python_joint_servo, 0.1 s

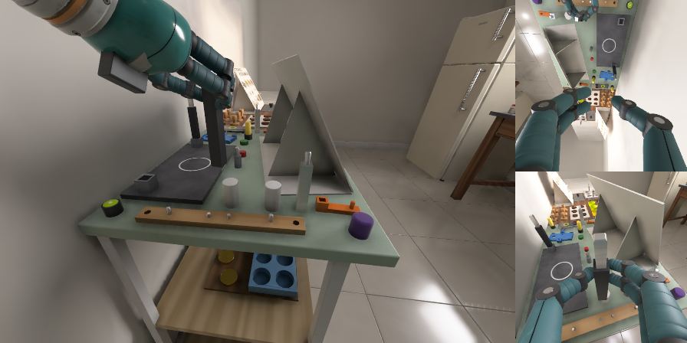R joints 137 18 -115 107 -102 95 60, 488 -51 213, 68 -54 -50, -62 -79 2, 15, tips 0 -16 145, 12 16 146, -12 16 146. L joints 149 -11 96 49 103 108 64, 576 -2 533, 38 -18 -91, 42 91 0, 28, tips 0 23 145, 12 -22 147, -12 -22 147. Torso joints 451. Base. Head -18 28. Camera 192 -28 241, 84 -27 -47, -31 -95 0
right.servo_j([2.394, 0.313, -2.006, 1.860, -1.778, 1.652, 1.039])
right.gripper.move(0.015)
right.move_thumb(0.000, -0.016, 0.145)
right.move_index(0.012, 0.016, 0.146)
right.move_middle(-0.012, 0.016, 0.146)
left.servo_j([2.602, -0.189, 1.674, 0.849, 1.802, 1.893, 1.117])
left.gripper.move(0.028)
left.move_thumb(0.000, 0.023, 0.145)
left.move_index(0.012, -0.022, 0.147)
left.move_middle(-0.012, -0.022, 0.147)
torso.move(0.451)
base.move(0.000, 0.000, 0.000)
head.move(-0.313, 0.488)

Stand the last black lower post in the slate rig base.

right.servo_j([2.354, 0.220, -2.001, 1.669, -1.849, 1.589, 0.904])
right.gripper.move(0.001)
right.move_thumb(0.000, -0.006, 0.141)
right.move_index(0.012, 0.009, 0.144)
right.move_middle(-0.012, 0.009, 0.144)
left.servo_j([2.602, -0.189, 1.675, 0.851, 1.802, 1.893, 1.115])
